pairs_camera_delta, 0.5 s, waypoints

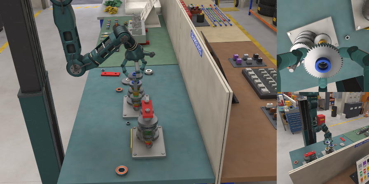R -15 -88 1523, 3 87 50, -74 36 -57, 66, tips 0 -41 152, 36 21 152, -36 21 152. Base. Camera 914, -4 -87 -50

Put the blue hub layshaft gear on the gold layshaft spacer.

position x=+2 y=+52 z=+30 rotation rx=+0.0 ry=+0.1 rz=-0.2 grip=-15 thumb thumb_x=+0 thumb_y=+21 thumb_z=-7 index index_x=-27 index_y=-15 index_z=-10 middle middle_x=+28 middle_y=-16 middle_z=-10 | base forward=+0 left=+0 turn_left=+0.0
